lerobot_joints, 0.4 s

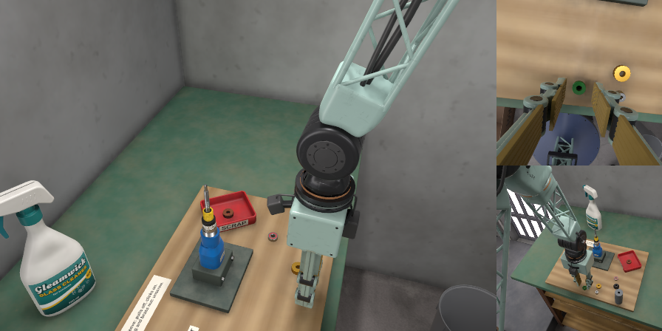R joints 2 32 131 0 17 -2, 597 -18 71, 1 0 -100, 0 -100 0, 42. Torso joints 148. Camera 555 454 727, 25 -74 -62, -95 -32 0
{"j1.pos": 1.8, "j2.pos": 31.8, "j3.pos": 130.9, "j4.pos": 0.1, "j5.pos": 16.7, "j6.pos": -1.9, "grip.pos": 24, "t1.pos": 147.8}

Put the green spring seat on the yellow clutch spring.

{"j1.pos": 1.8, "j2.pos": 32.9, "j3.pos": 131.0, "j4.pos": 0.0, "j5.pos": 16.0, "j6.pos": -1.8, "grip.pos": 24, "t1.pos": 147.9}
